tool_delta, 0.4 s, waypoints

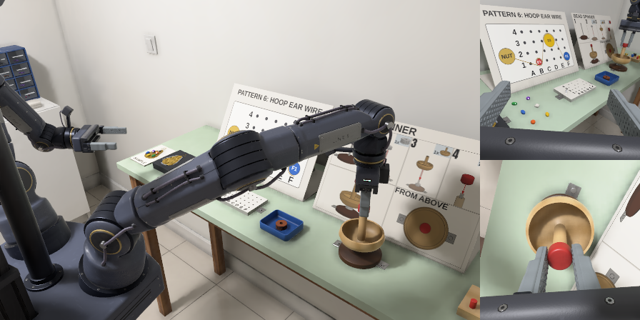R 255 553 784, 0 100 0, 29 0 96, 26. L -413 494 1142, 100 7 1, 1 -2 -100, 110. Camera 696, -3 46 89, 100 7 0

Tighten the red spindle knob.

R501500500500501610474 L500500500500500500500
